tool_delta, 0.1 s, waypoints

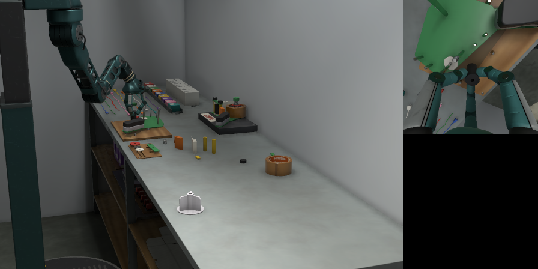R -318 658 2719, 0 100 -1, -95 0 -31, 21, tips 0 -16 152, 18 10 152, -17 10 152. Base. Camera 1526, 0 27 96, 100 0 0

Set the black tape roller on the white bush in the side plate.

R500500503499499500485t500510495i486493493m514495494 B500500500
